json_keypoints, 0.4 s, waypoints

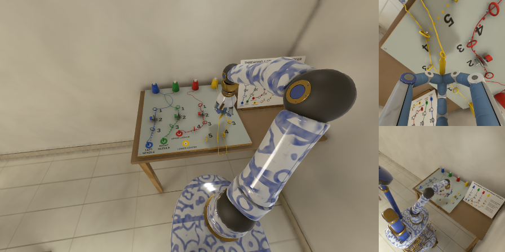R 513 -103 891, 12 -10 -99, 92 38 7, 0, tips 0 -7 133, 7 5 133, -6 4 132. Base. Head -6 51. Camera 15 143 1427, 62 -7 -78, -11 -99 0
{"arm": {"points": [498.4, -91.2, 1009.2, 503.4, -106.7, 889.9, 521.9, -99.1, 891.3], "thumb": [0.0, -7.3, 133.3], "index": [6.8, 4.6, 133.4], "middle": [-6.5, 4.1, 132.5]}, "base": [0.0, 0.0, 0.000], "head": [-0.113, 0.897]}

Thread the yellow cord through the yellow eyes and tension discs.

{"arm": {"points": [482.9, -90.6, 1037.6, 490.3, -111.6, 919.3, 509.7, -107.1, 921.4], "thumb": [0.0, -3.8, 131.2], "index": [2.2, 1.4, 130.3], "middle": [-3.0, 2.2, 130.8]}, "base": [0.0, -0.1, 0.000], "head": [-0.111, 0.897]}
